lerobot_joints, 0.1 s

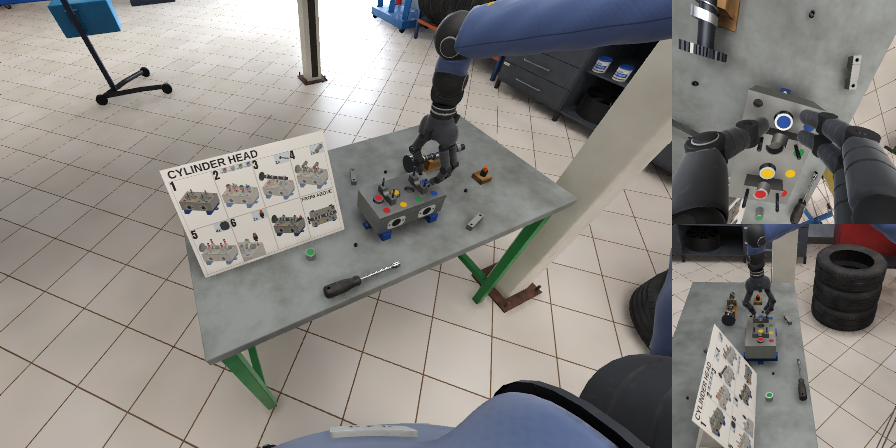R joints 114 50 -128 98 -72 14 -71, 758 -436 967, -6 -2 -100, -90 -44 6, 38, tips 0 -31 177, 15 30 178, -15 30 178. Torso joints 727. Base. Head -12 49. Camera 134 -24 1539, 64 -13 -76, -21 -98 0
{"j1.pos": 114.1, "j2.pos": 49.7, "j3.pos": -127.9, "j4.pos": 98.5, "j5.pos": -72.2, "j6.pos": 13.6, "j7.pos": -70.8, "grip.pos": 25, "thumb_x.pos": 0.0, "thumb_y.pos": -31.0, "thumb_z.pos": 176.6, "index_x.pos": 15.2, "index_y.pos": 29.5, "index_z.pos": 177.9, "middle_x.pos": -15.2, "middle_y.pos": 29.6, "middle_z.pos": 178.5, "t1.pos": 726.6, "forward.pos": 0.0, "left.pos": 0.0, "turn_left.pos": 0.0, "pan.pos": -12.0, "tilt.pos": 49.0}

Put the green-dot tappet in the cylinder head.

{"j1.pos": 116.8, "j2.pos": 48.9, "j3.pos": -127.2, "j4.pos": 100.8, "j5.pos": -74.0, "j6.pos": 15.3, "j7.pos": -69.2, "grip.pos": 25, "thumb_x.pos": 0.0, "thumb_y.pos": -30.7, "thumb_z.pos": 176.4, "index_x.pos": 15.2, "index_y.pos": 29.0, "index_z.pos": 177.8, "middle_x.pos": -15.2, "middle_y.pos": 29.4, "middle_z.pos": 178.5, "t1.pos": 726.1, "forward.pos": -0.1, "left.pos": 0.0, "turn_left.pos": 0.0, "pan.pos": -11.9, "tilt.pos": 49.0}
